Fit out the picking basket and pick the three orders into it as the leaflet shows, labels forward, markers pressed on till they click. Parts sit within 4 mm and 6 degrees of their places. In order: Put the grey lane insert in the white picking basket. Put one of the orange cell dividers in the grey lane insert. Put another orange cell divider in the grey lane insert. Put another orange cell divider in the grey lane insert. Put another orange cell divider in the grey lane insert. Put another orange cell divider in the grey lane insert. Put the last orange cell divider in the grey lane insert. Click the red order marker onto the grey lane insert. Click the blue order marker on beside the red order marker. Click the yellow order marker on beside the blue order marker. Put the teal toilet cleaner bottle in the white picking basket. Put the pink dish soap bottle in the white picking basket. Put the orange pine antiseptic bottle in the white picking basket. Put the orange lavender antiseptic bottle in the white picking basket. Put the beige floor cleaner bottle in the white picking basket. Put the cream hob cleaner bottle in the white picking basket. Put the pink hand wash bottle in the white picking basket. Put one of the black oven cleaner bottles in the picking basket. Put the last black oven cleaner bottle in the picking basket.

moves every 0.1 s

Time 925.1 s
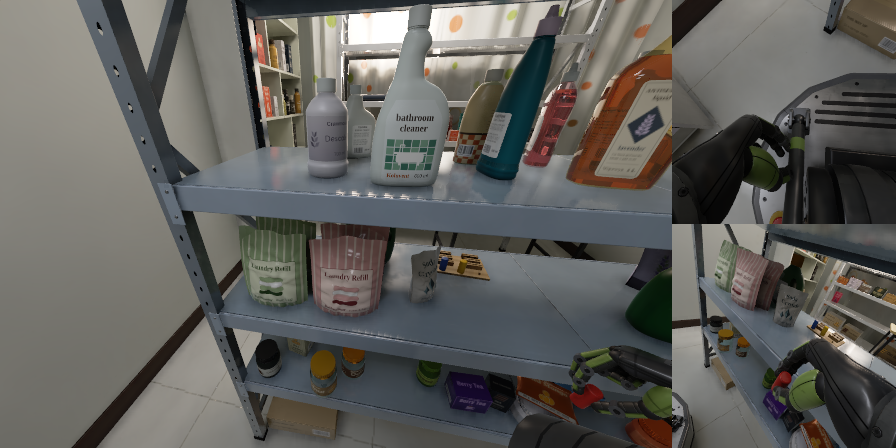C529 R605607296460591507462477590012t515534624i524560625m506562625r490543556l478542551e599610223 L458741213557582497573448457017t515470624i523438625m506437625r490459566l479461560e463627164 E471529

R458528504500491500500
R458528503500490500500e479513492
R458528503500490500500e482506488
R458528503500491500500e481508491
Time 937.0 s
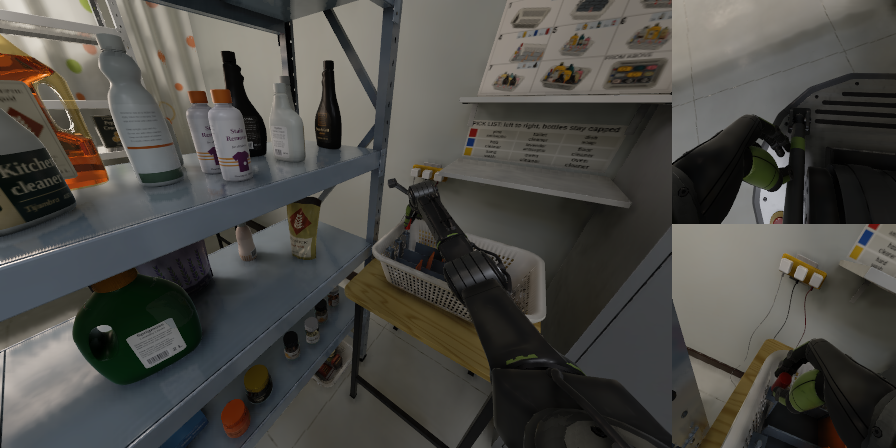C529 R571600438485595527562488577012t514533624i524559625m507562625r490543556l478542551e569575331 L458741212557582497573448457017t515470624i523438625m506437625r490459566l479461560e463627163 E471529

R500500499498500502500
R500499500
R499499500499500501500
R499498499498500502500
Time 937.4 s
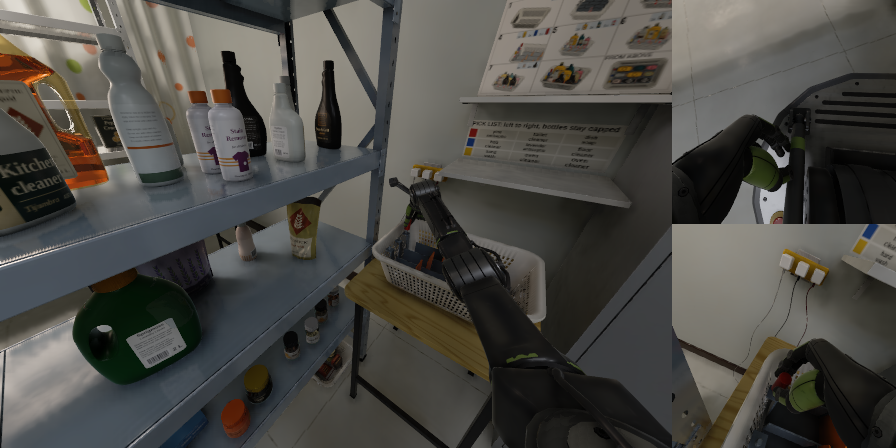C529 R571600438482595525563491578012t514533624i524559625m507562625r490543556l478542551e568574332 L458741212557582497573448457017t515470624i523438625m506437625r490459566l479461560e463627163 E471529

R500498499
R500500500499500501500
R499502500
R499503499
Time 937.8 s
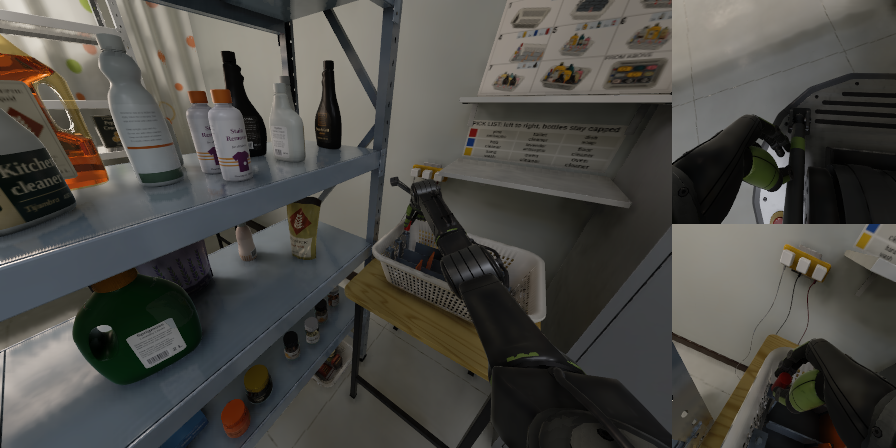C529 R571601438481595524563494578012t514533624i524559625m507562625r490543556l478542551e567572332 L458741212557582497573448457017t515470624i523438625m506437625r490459566l479461560e463627163 E471529

R499504499
R500504500
R500505500
R499506500
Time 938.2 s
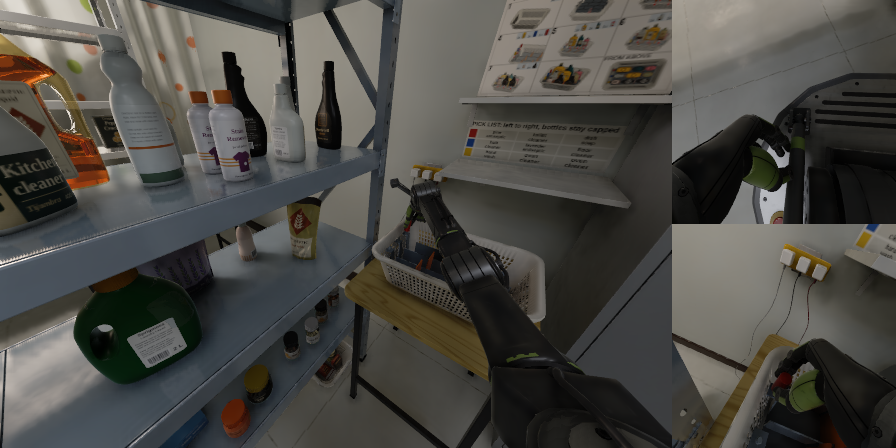C529 R571602438480595524563493578012t515533624i524559624m507562625r490543556l478542551e568573332 L458742213557582497573448457017t515470624i523438625m506437625r490459566l479461560e463627163 E471529

R499500501500500500500
R499500500499500500500
hold
hold
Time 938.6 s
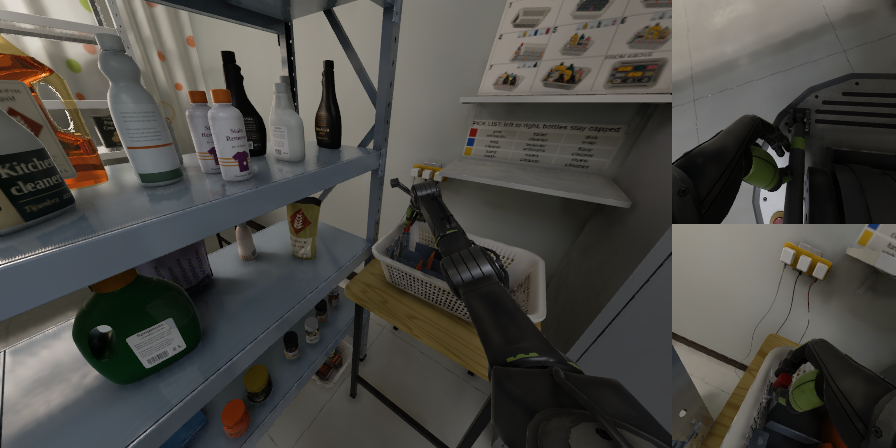C529 R571602438480595523563494578012t515533624i524559624m507562625r490543556l478542551e567573332 L458741212557582497573448457017t515470624i523438625m506437625r490459566l479461560e463627163 E471529

hold
hold
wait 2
R499501499
R499503499
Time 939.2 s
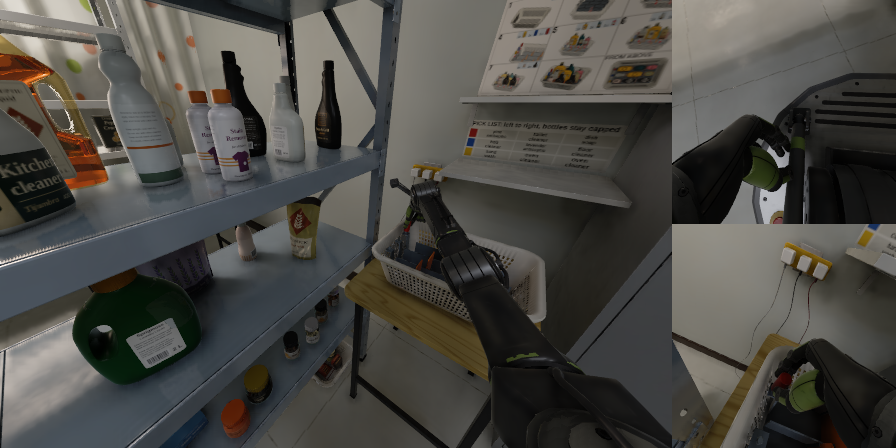C529 R571602438480595524563494578012t514533624i524559624m507562625r490543556l478542551e568573332 L458741212557582497573447457017t515470624i523438625m506437625r490459566l479461560e463627163 E471529

R500503499
R500503500
R500503500
R499502499
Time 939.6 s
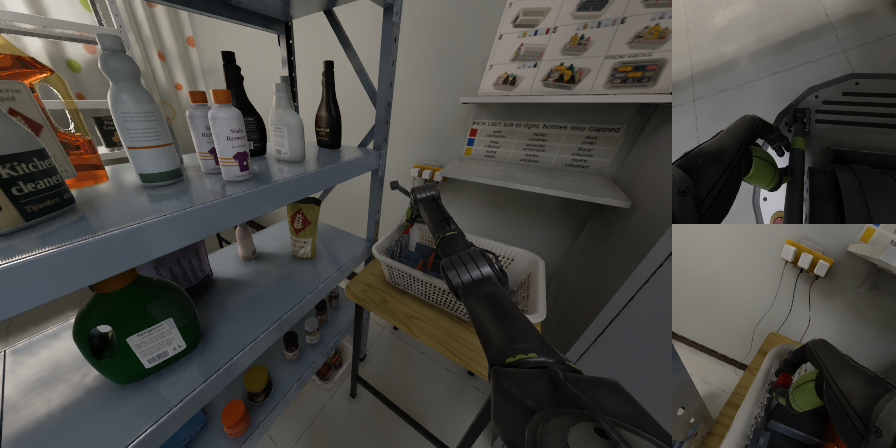C529 R571604438480595524563494578012t515533624i524559624m507562625r490543556l478542551e567574332 L458741212557582497573448457017t515470624i523438625m506437625r490459566l479461560e463627163 E471529

R499502499
R500502499t502523492m499486493
R499503499
R500504499
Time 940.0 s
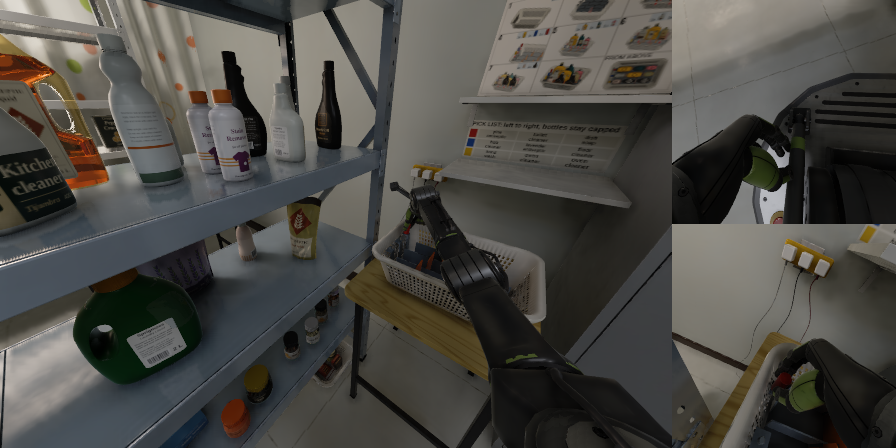C529 R571605438480595524563493578012t515533624i524559624m507562625r490543556l478542551e568574332 L458742212557582497573448457017t515470624i523438625m506437625r490459566l479461560e463627163 E471529

hold
hold
hold
R500502499
hold
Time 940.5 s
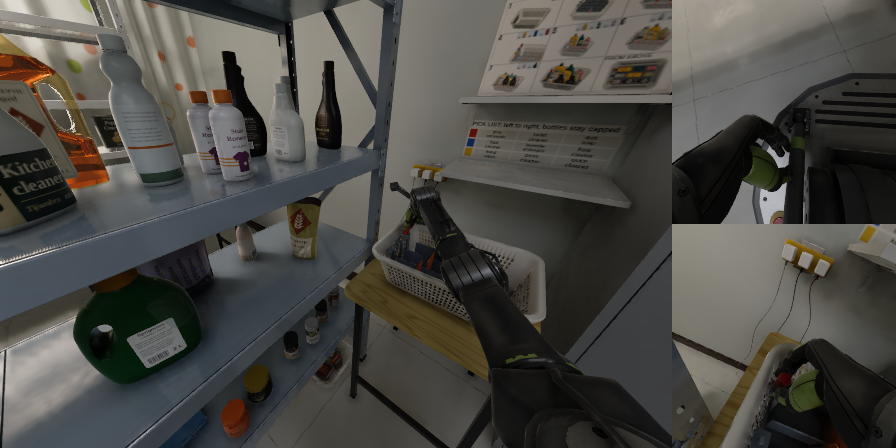C529 R571605438480595524563493578012t515533625i524559624m507561624r490543556l478542551e568575332 L459742212557582497573448457017t515470624i523438625m506437625r490459566l479461560e463627163 E471529

R499502498
R499501499
R499501500
R499500500
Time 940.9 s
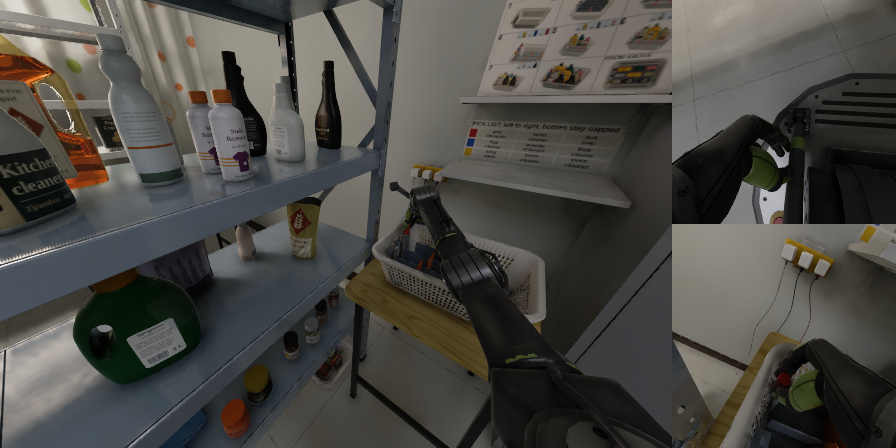C529 R571605438480595524563494578012t515533625i524559624m507561624r490543556l478542551e568574332 L459742212557582497573448457017t515470624i523438625m506437625r490459566l479461560e463627163 E471529

R500499501
R500501501
R499502500
R498502500t500524491i498492497m499488495
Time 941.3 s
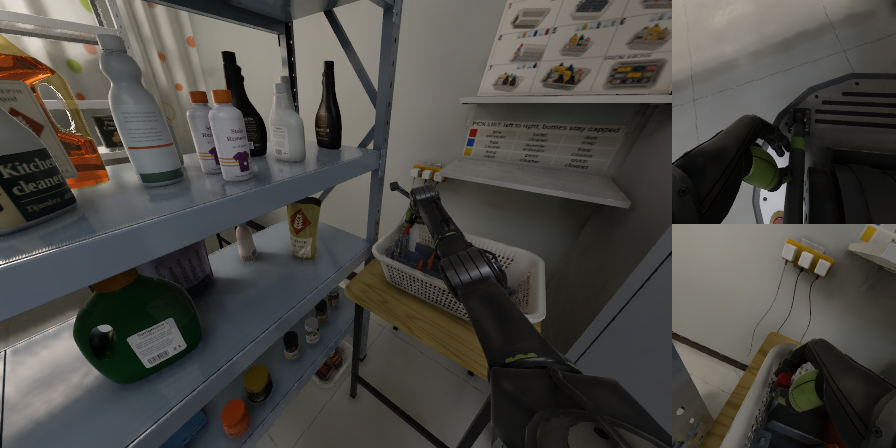C529 R571605438480595524563494578012t515533625i524559624m507561624r490543556l478542551e567574332 L459742212557582497573448457017t515470624i523438625m506437625r490459566l479461560e463627163 E471529

R499503500
hold
R500502500
R501501499
R500502499
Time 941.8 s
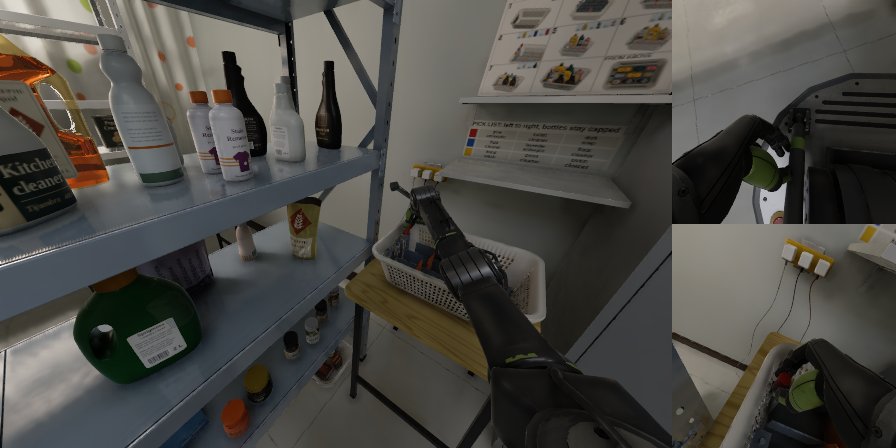C529 R571605438480595524563494578012t515533625i523559624m506561624r490543556l478542551e567574332 L459742212557582497573448457017t515470624i523438625m506437625r490459566l479461560e463627163 E471529

R500501499
R500500498
R501501497
R500500498
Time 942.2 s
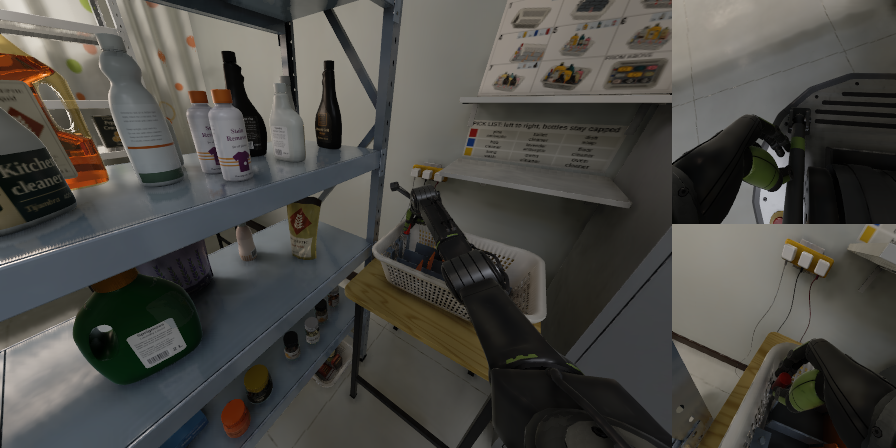C529 R571605438480595524563493578012t515533625i523559624m506561625r490543556l478542551e568575331 L459741212557582497573448457017t515470624i523438625m506437625r490459566l479461560e463627163 E471529

R499499498
R498501498
R499502499
R500502500
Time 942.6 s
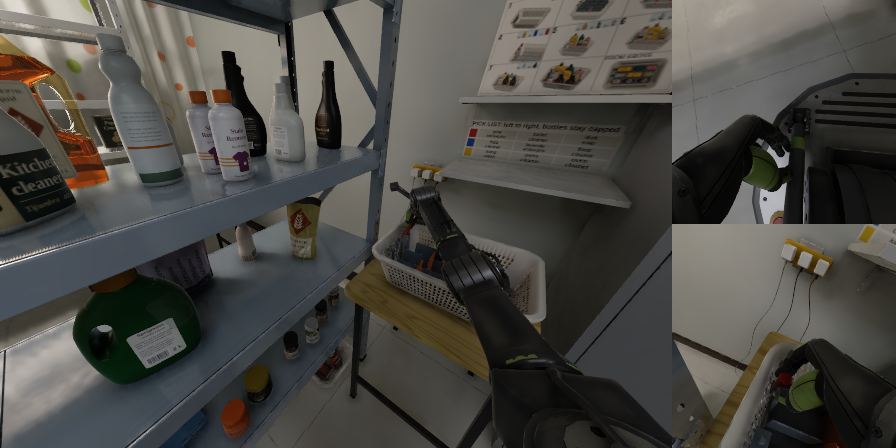C529 R571605437480595524563493578012t515533625i523560625m506562625r490543556l478542551e568575331 L458742212557582497573448457017t515470624i523438625m506437625r490459566l479461560e463627163 E471529

R499503500t499523491i499491497
R498502500
R497501500
hold
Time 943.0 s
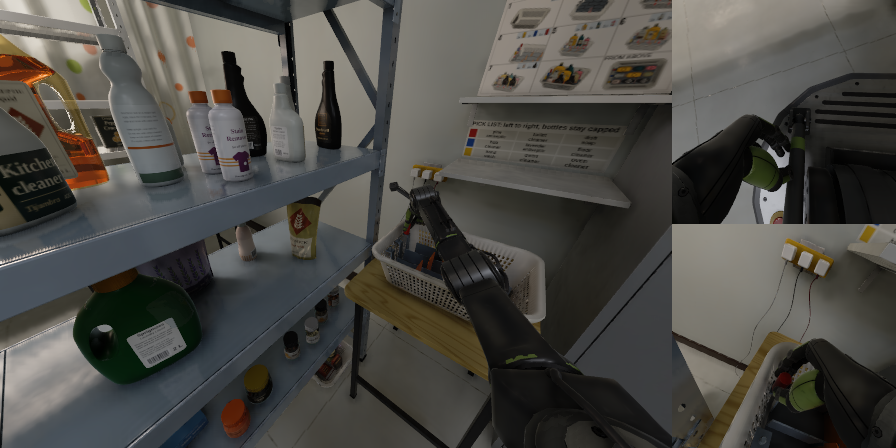C529 R571605438480595524563494578012t514533624i524559624m506562625r490543556l478542551e568575332 L458742212557582497573448457017t515470624i523438625m506437625r490459566l479461560e463627163 E471529

R498500501
R497500502
R496500502
R497499502
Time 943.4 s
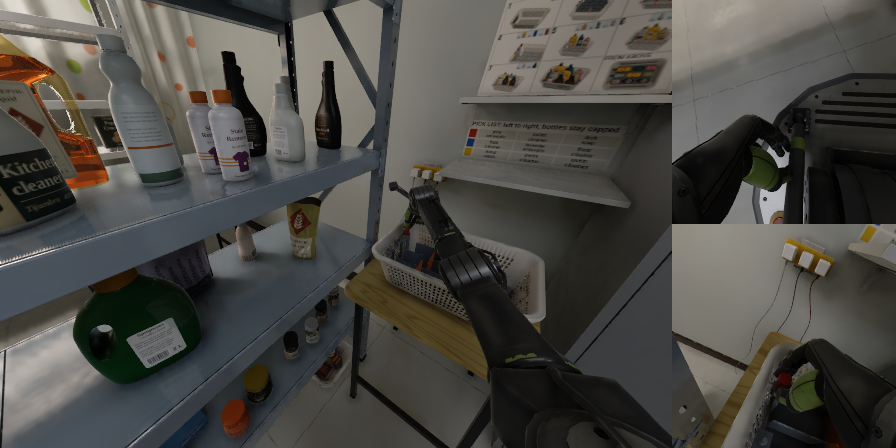C529 R571605438480595523563494578012t513533624i524559624m506562625r490543556l478542551e567574332 L458742212557582497573448457017t515470624i523438625m506437625r490459566l479461560e463627163 E471529

R498499502
R498500502500500500500
R497501501
R498502501t502523491
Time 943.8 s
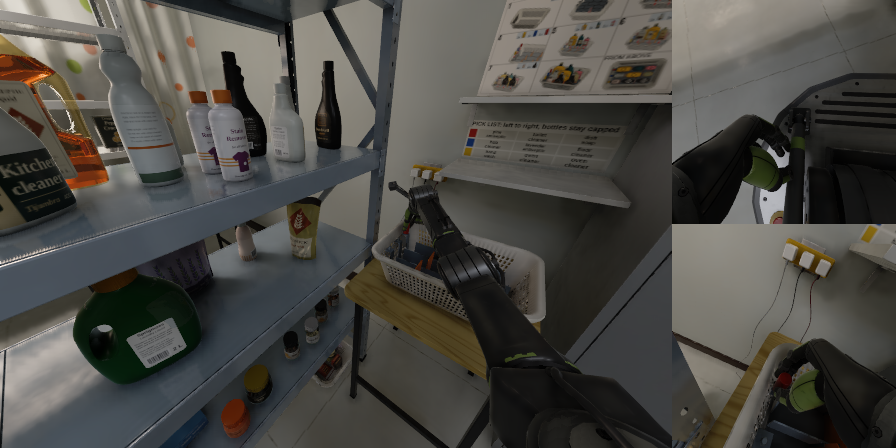C529 R570605439480595523563494578012t513533624i524559624m506562625r490543556l478542551e566573332 L458742212557582497573448457017t515470624i523438625m506437625r490459566l479461560e463627163 E471529

R499503500
hold
R499503500
R500502501
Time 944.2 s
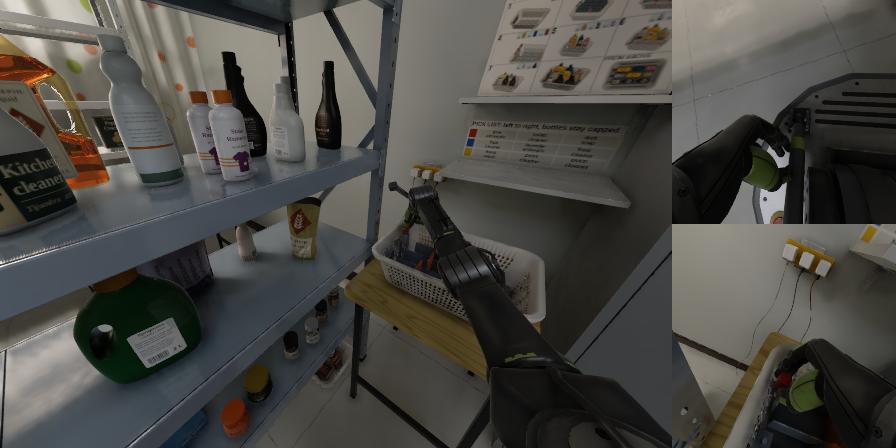C529 R570605439480595524563494578012t513533624i524559624m506562625r490543556l478542551e566573332 L458742213557582497573448457017t515470624i523438625m506437625r490459566l479461560e463627163 E471529

R501501501
Rt503523491
R502500500
R503500500
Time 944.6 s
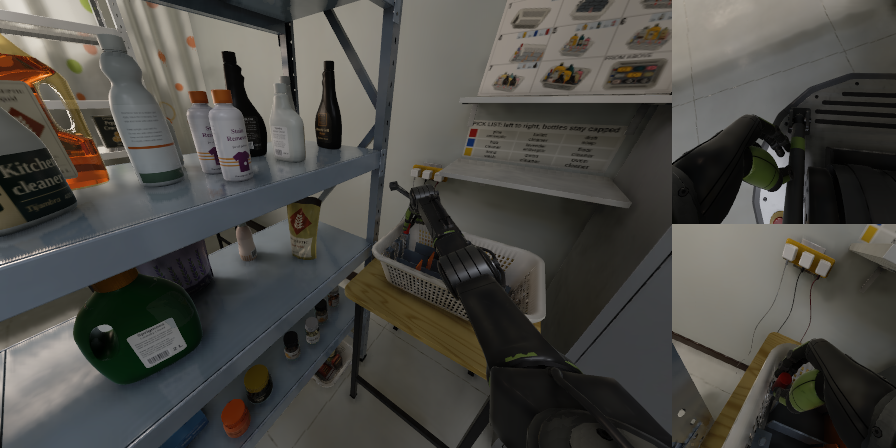C529 R571605439480595523563494578012t514533624i524559624m506562625r490543556l478542551e566573332 L458742212557582497573448457017t515470624i523438625m506437625r490459566l479461560e463627163 E471529

hold
R502499498
R502500498
R501501499
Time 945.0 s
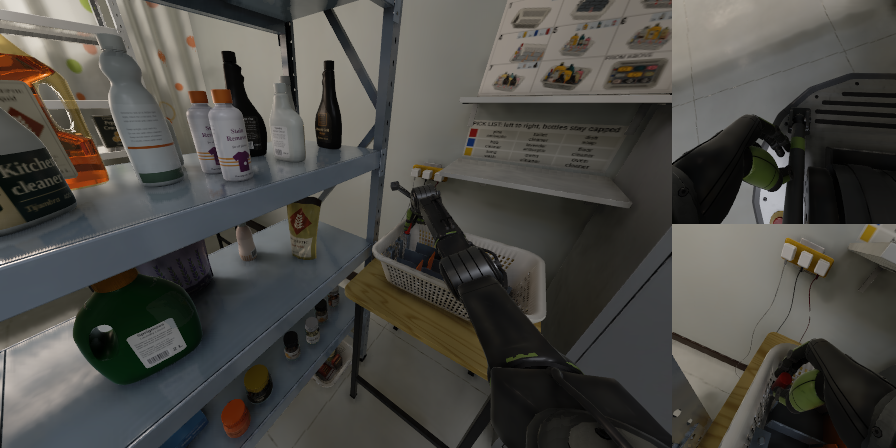C529 R572605438480595524563494578012t514533624i524559624m506562625r490543556l478542551e567573332 L458741212557582497573448457017t515470624i523438625m506437625r490459566l479461560e463627163 E471529

R500502499
R499503500
hold
R499503499
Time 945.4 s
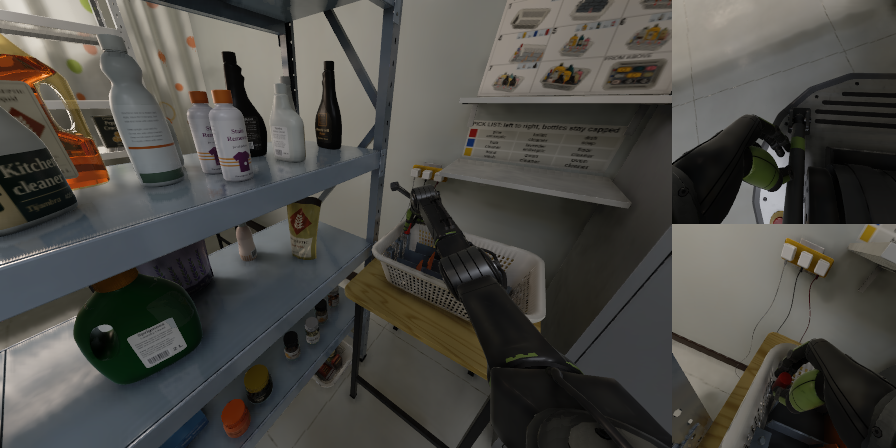C529 R572605439480595524563494578012t514534624i524559624m506562625r490543556l478542551e567573332 L459742213557582497573448457017t515470624i523438625m506437625r490459566l479461560e463627163 E471529

R500502498
R500501498
R500502500
hold
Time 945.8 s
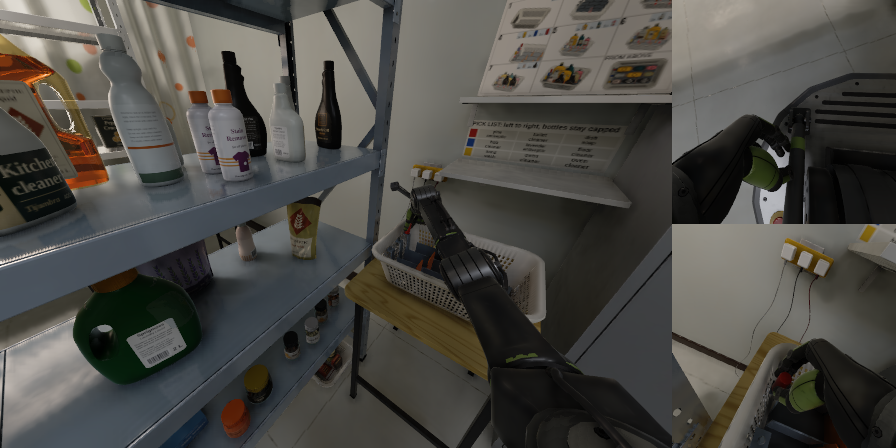C529 R572605438480595524563494578012t515534624i524559625m506562625r490543556l478542551e567574332 L459742212557582497573448457017t515470624i523438625m506437625r490459566l479461560e463627163 E471529

R499503500
R499504500
hold
R500504499
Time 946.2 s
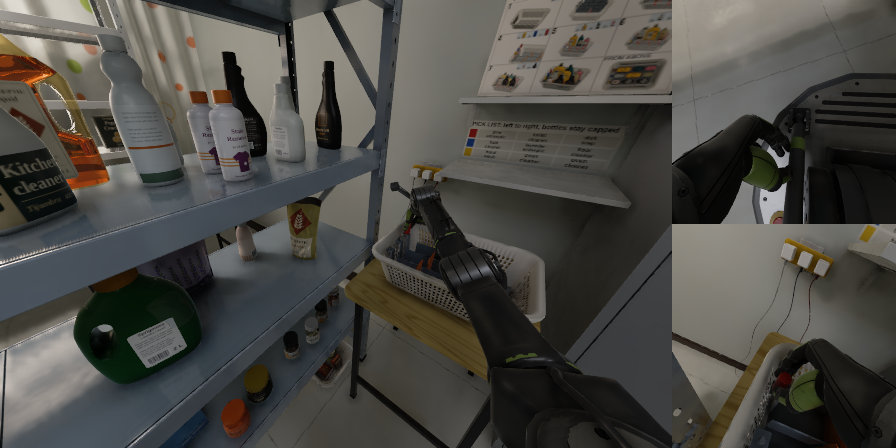C529 R572605439480595524563493578012t515534624i524559625m506562625r490543556l478542551e567574332 L459742213557582497573448457017t515470624i523438625m506437625r490459566l479461560e463627163 E471529

R500503498
R499502499
R499503500
R499504500
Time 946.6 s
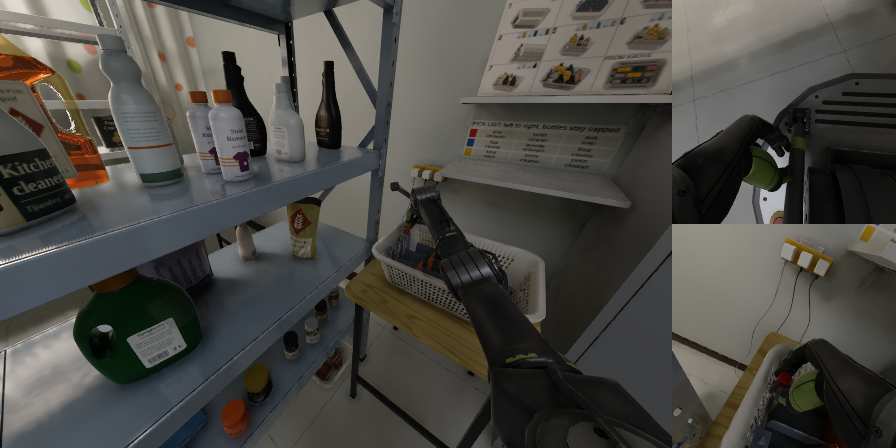C529 R572605438480595524563493578012t515534624i524559625m506562625r490543556l478542551e567574332 L459742213557582497573448457017t515470624i523438625m506437625r490459566l479461560e463627163 E471529

hold
R499504499
hold
R498503498
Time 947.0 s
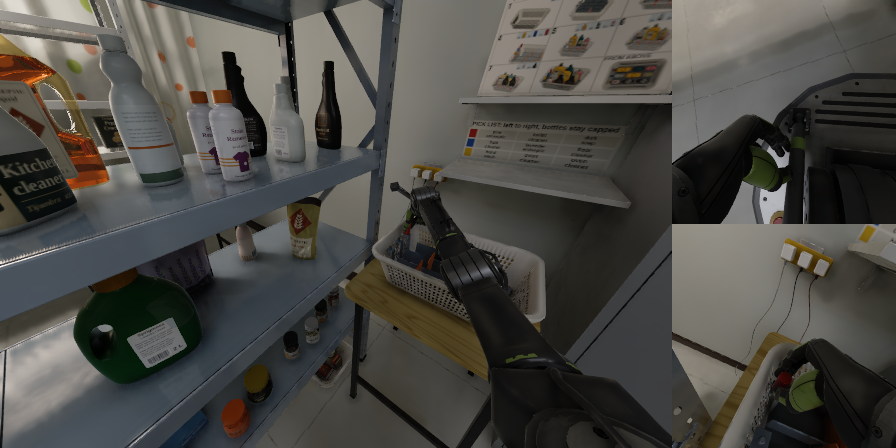C529 R572605438480595524563493578012t515534624i524559625m506562625r490543556l478542551e567574332 L459742213557582497573448457017t515470624i523438625m506437625r490459566l479461560e463627163 E471529

R499503499
hold
hold
hold
R499504500
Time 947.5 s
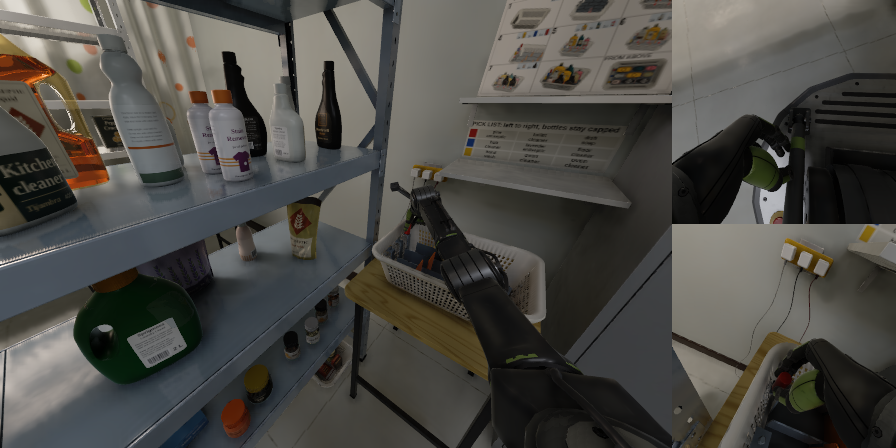C529 R572605438480595524563493578012t515534624i524559625m506562625r490543556l478542551e568574332 L459742213557582497573448457017t515470624i523438625m506437625r490459566l479461560e463627163 E471529

R499504499
R498503498
R497502497
hold
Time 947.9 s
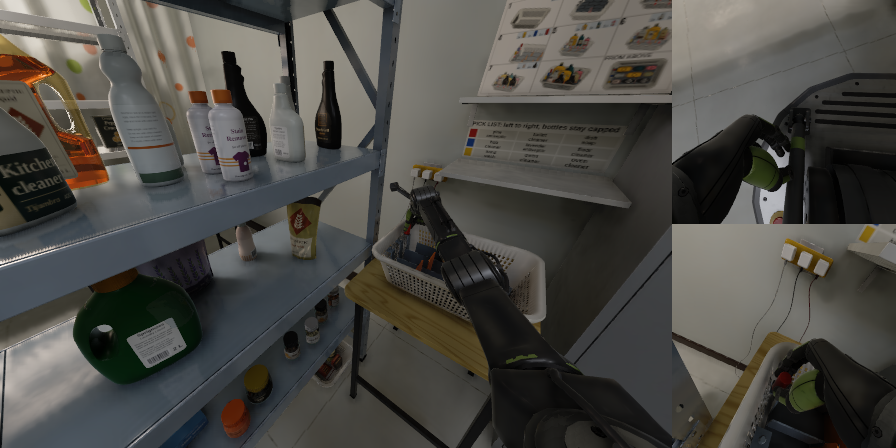C529 R571605437481595524563493578012t515534624i524559625m506562625r490543556l478542551e568575331 L458741212557582497573448457017t515470624i523438625m506437625r490459566l479461560e463627163 E471529

R497501499
R497501499
R497500499
R496500500
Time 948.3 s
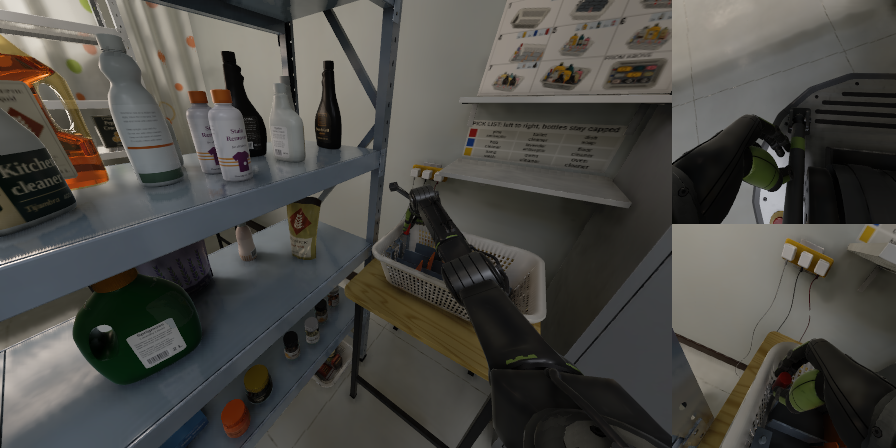C529 R571605437481595524563493578012t514534624i524559625m506562625r490543556l478542551e568576331 L458741212557582497573448457017t515470624i523438625m506437625r490459566l479461560e463627163 E471529

R497501500
R498501500
R499502501t503522492i498490497m500486494
R498503501
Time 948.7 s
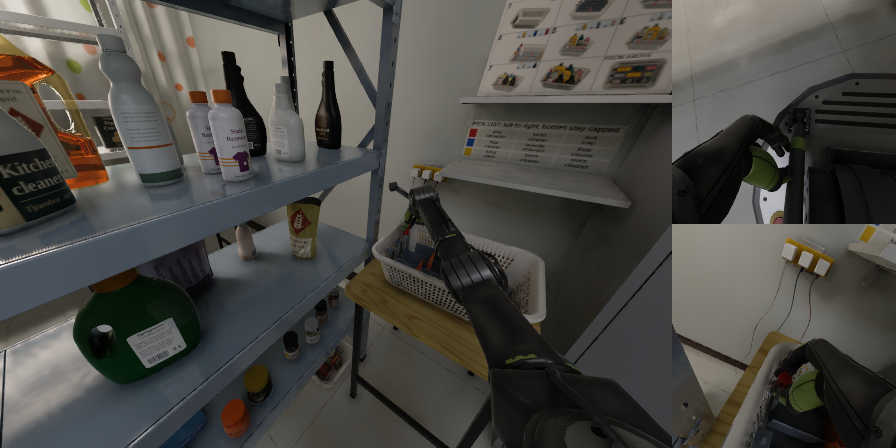C529 R570605438480595524563494578012t515534624i524559625m506562625r490543556l478542551e568575332 L458742212557582497573448457017t515470624i523438625m506437625r490459566l479461560e463627163 E471529

R498503500
hold
R497501502
hold
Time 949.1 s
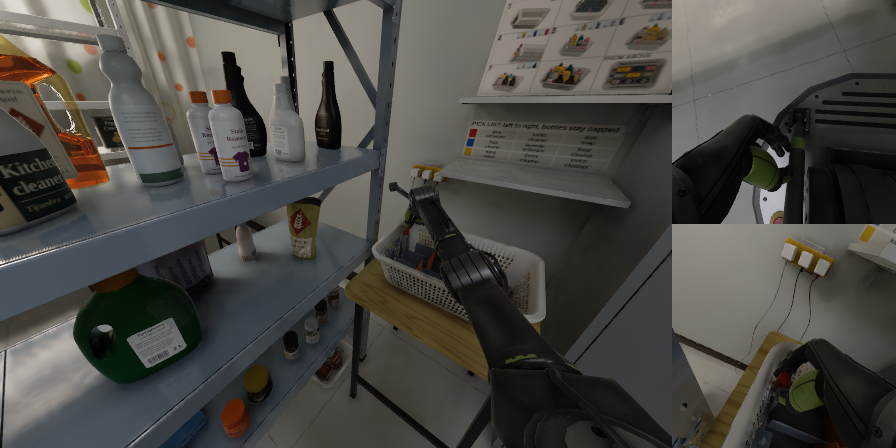C529 R570605438480595524563494578012t515533624i524559625m507562625r490543556l478542551e567575332 L458742213557582497573448457017t515470624i523438625m506437625r490459566l479461560e463627163 E471529

R496501502
R496500503
hold
R498500502
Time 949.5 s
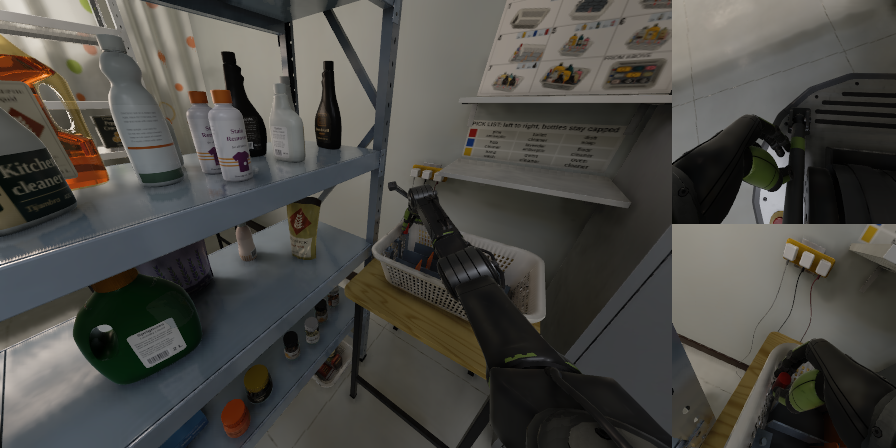C529 R570605438480595523563494578012t515533624i524559625m507562625r490543556l478542551e566573332 L458741212557582497573448457017t515470624i523438625m506437625r490459566l479461560e463627163 E471529

R499499502
R499500501
R499502500
hold
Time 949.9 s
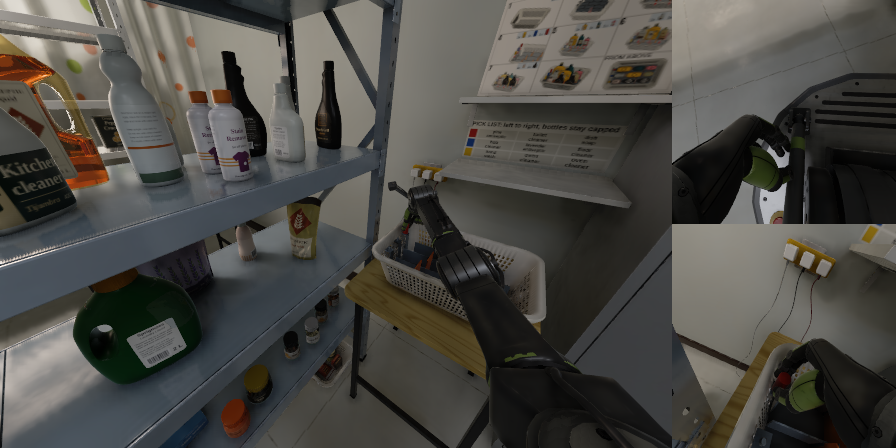C529 R570605439480595523563494578012t515533624i524559625m507562625r490543556l478542551e566573332 L458742212557582497573448457017t515470624i523438625m506437625r490459566l479461560e463627163 E471529

R500503500
hold
R501503500
hold
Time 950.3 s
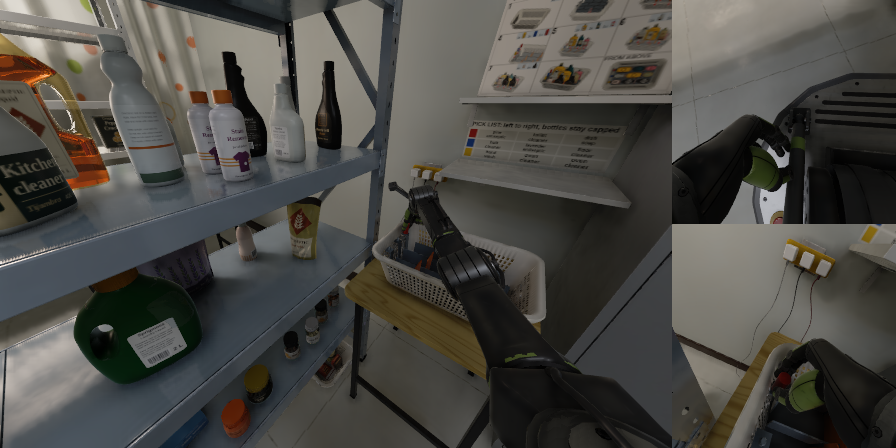C529 R570605439480595524563494578012t515533624i524559625m507562625r490543556l478542551e566573333 L458742213557582497573448457017t515470624i523438625m506437625r490459566l479461560e463627163 E471529

R501502500
R501502501
R502501501
R502500501
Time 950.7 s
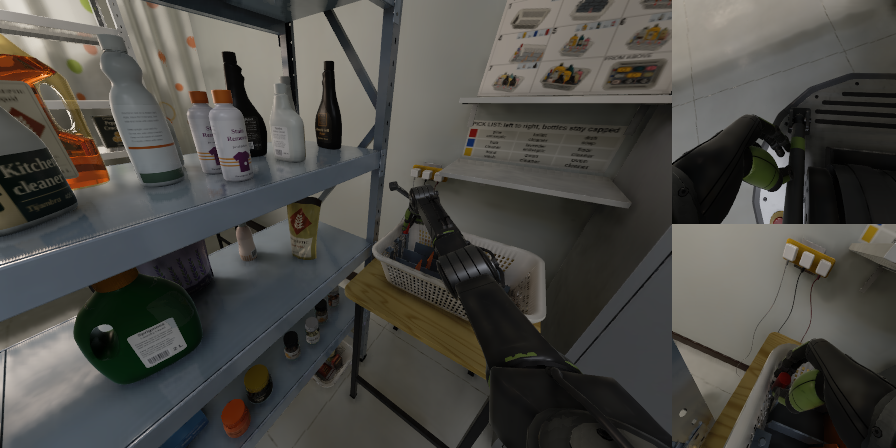C529 R571605439480595523563494578012t516533625i524559625m507561625r490543556l478542551e566573333 L459742213557582497573448457017t515470624i523438625m506437625r490459566l479461560e463627163 E471529

R502501501
R502500500m498488495
R502499499
R501501499
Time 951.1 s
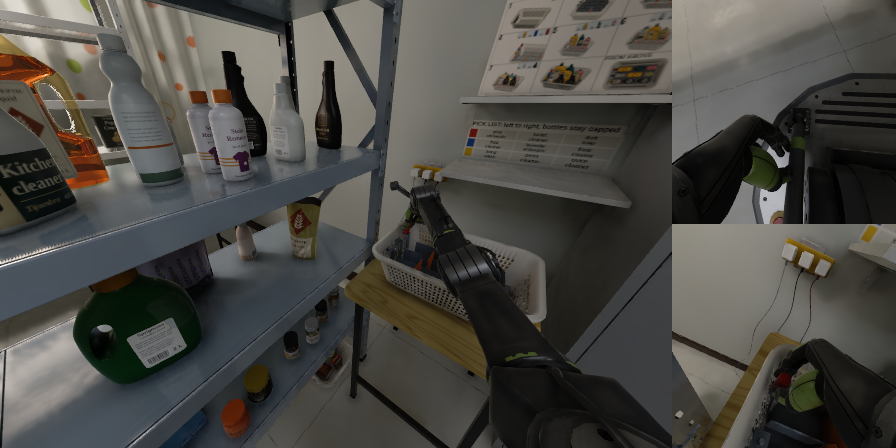C529 R572605439480595523563494578012t516533624i524559625m506561625r490543556l478542551e566572332 L459741212557582497573448457017t515470624i523438625m506437625r490459566l479461560e463627163 E471529

R500502499
R500502499
R500503500
R500502500
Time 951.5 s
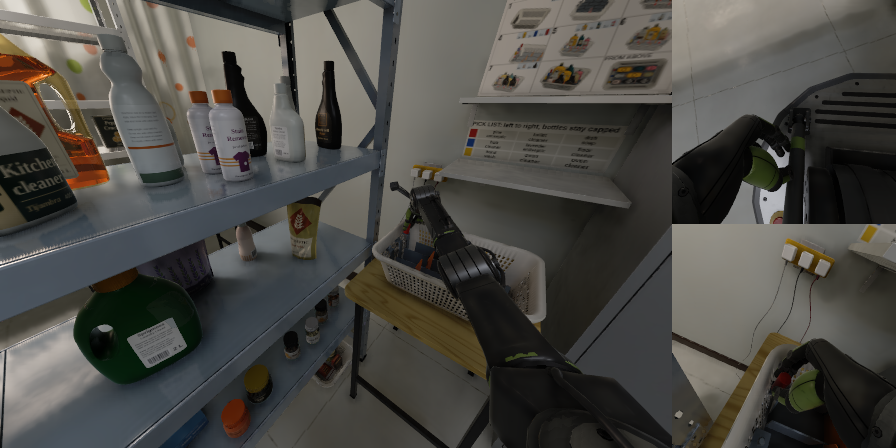C529 R572605439480595524563494578012t516533625i524559625m506561625r490543556l478542551e566573333 L459742213557582497573448457017t515470624i523438625m506437625r490459566l479461560e463627163 E471529

R501501498
hold
R501500499
R501500499t500524491
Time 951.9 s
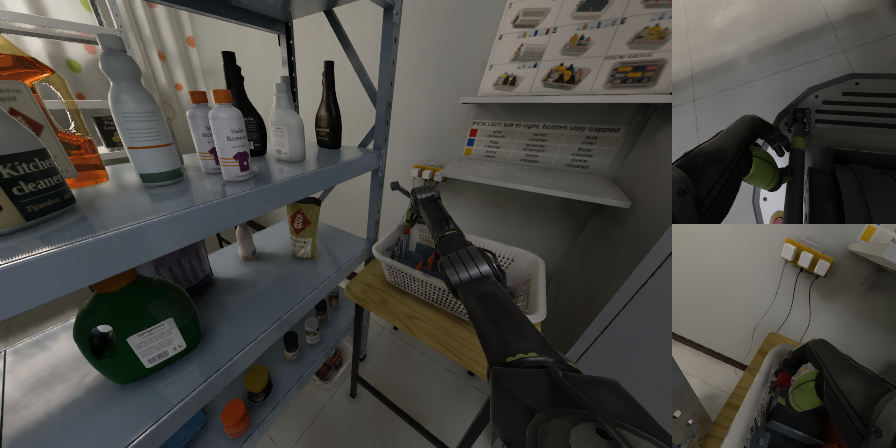C529 R572605439480595524563494578012t516533625i524559625m506561625r490543556l478542551e567573332 L459741212557582497573448457017t515470624i523438625m506437625r490459566l479461560e463627163 E471529

R501501498
R500502499
hold
R499503499
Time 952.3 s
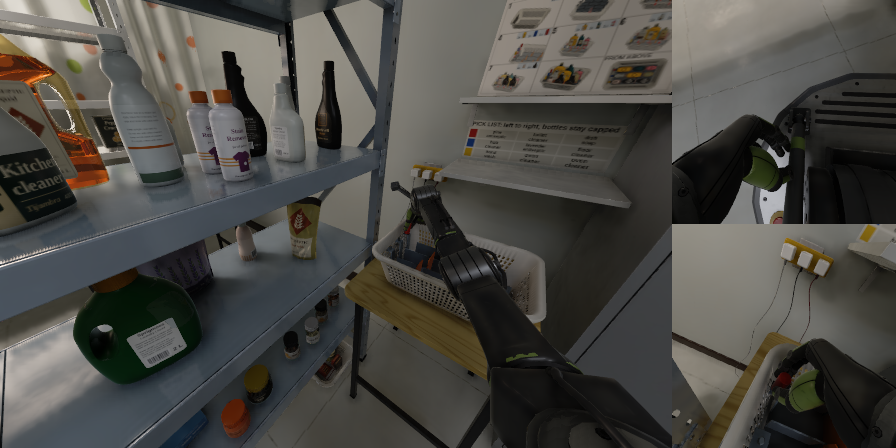C529 R572605439480595524563494578012t516533624i524559625m506561625r490543556l478542551e567573332 L459742212557582497573448457017t515470624i523438625m506437625r490459566l479461560e463627163 E471529

R499502499
R500501498
hold
R500501499
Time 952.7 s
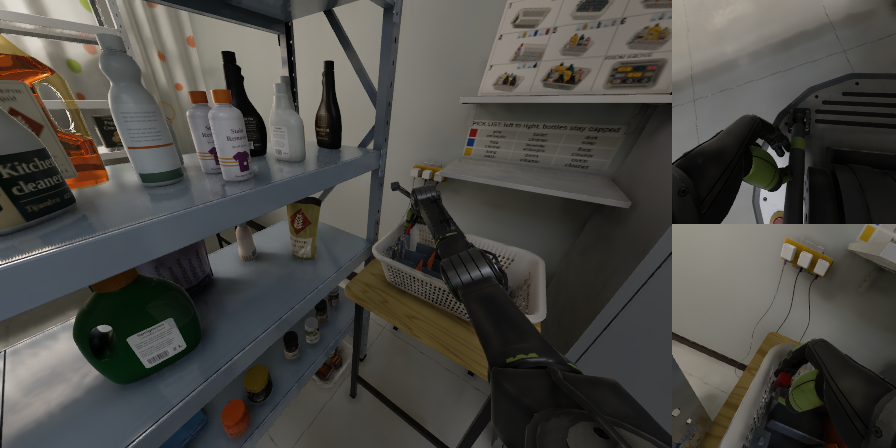C529 R572605438480595524563494578012t516533624i524559625m506561625r490543556l478542551e567574332 L459742212557582497573448457017t515470624i523438625m506437625r490459566l479461560e463627163 E471529

R500500498
R500500497
R500499497
R499499497
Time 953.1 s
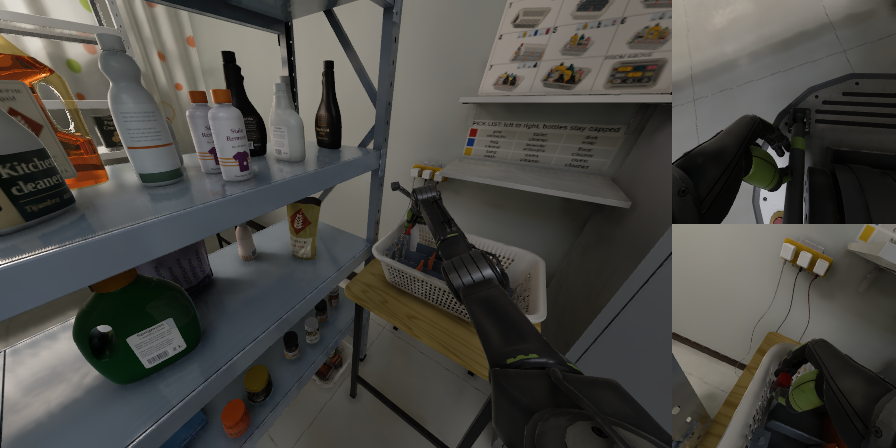C529 R572605437480595524563494578012t515533624i524559625m506561625r490543556l478542551e568575331 L458741212557582497573447457017t515470624i523438625m506437625r490459566l479461560e463627163 E471529

R499500498
R499501499
R499502499t499523491i497490496
hold
R500503500
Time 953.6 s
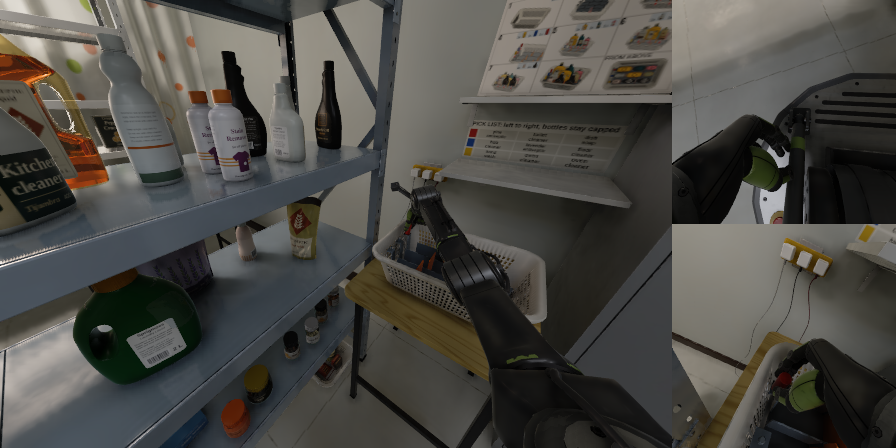C529 R572605437480595524563494578012t515533624i523559625m506562625r490543556l478542551e568575331 L458742212557582497573448457017t515470624i523438625m506437625r490459566l479461560e463627163 E471529

hold
R499502498
R498501497
R499501498
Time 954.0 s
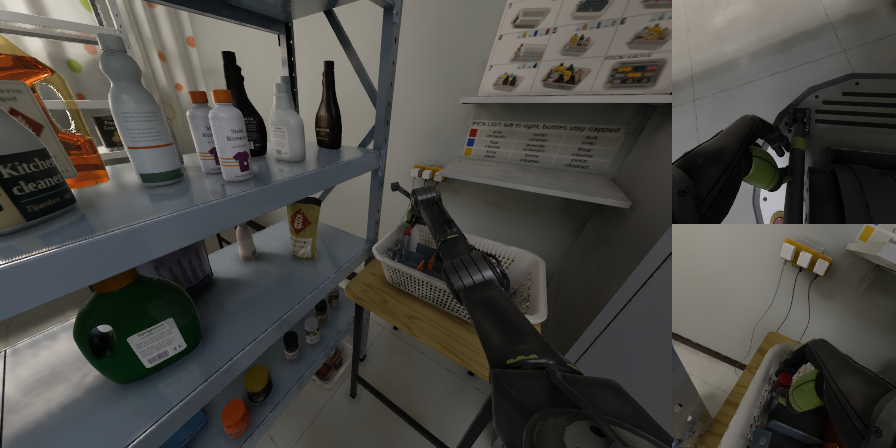C529 R572605437480595524563493578012t515533624i523559625m506562625r490543556l478542551e569576331 L458742212557582497573448457017t515470624i523438625m506437625r490459566l479461560e463627163 E471529

R499500499
R498500499
R498501499
R499502499
